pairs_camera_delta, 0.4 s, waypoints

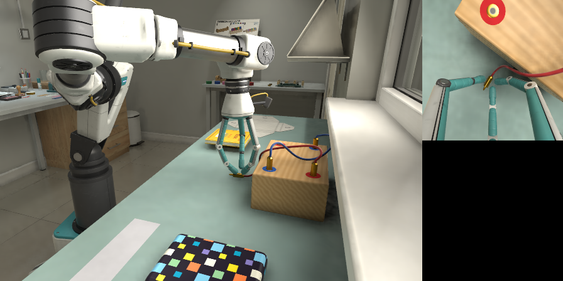R 76 75 748, 6 95 29, -24 30 -92, 18, tips 0 -24 199, 9 6 200, -10 6 200. Base. Camera 340, 0 -95 -32

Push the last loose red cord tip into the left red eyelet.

position x=+0 y=+18 z=+6 rotation rx=+0.0 ry=-0.2 rz=+0.4 grip=-1 thumb thumb_x=+0 thumb_y=+0 thumb_z=+0 index index_x=+0 index_y=+0 index_z=+0 middle middle_x=+0 middle_y=+0 middle_z=+0 | base forward=+0 left=+0 turn_left=+0.0
